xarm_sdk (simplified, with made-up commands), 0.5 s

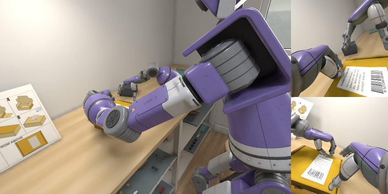R 546 -77 123, 22 24 -95, 98 -5 21, 96, tips 15 -11 123, 21 104 125, 4 105 126, -13 104 122. L 624 -23 84, 9 -48 -88, -54 71 -44, 8, tips 14 -35 124, 21 -58 125, 4 -58 125, -13 -59 121. Base. Camera 55 566 516, 44 -77 -45, -88 -48 -4
right.set_servo_cartesian([546.3, -77.3, 123.2, 167.3, -14.3, 90.3])
right.set_gripper_position(850)
right.move_thumb(15.4, -10.8, 123.4)
right.move_index(20.6, 104.0, 124.7)
right.move_middle(4.2, 104.9, 125.6)
right.move_ring(-12.7, 104.2, 121.7)
left.set_servo_cartesian([624.3, -23.1, 84.4, -153.2, -11.3, -148.4])
left.set_gripper_position(69)
left.move_thumb(14.3, -35.4, 124.1)
left.move_index(20.8, -58.4, 125.4)
left.move_middle(4.2, -58.1, 125.3)
left.move_ring(-12.6, -58.8, 121.4)
base.move(0.0, 0.0, 0.0)

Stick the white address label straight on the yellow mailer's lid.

right.set_servo_cartesian([577.6, -91.3, 74.3, 179.9, -20.0, 87.7])
right.move_thumb(15.5, -11.8, 123.2)
right.move_index(20.6, 105.4, 124.2)
right.move_middle(4.3, 105.8, 125.5)
right.move_ring(-12.6, 106.5, 121.1)
left.set_servo_cartesian([625.0, -21.7, 78.4, -153.5, -11.2, -148.2])
left.set_gripper_position(134)
left.move_thumb(8.8, -28.4, 125.1)
left.move_index(20.9, -58.6, 125.5)
left.move_middle(4.2, -58.2, 125.4)
left.move_ring(-12.6, -58.7, 121.2)
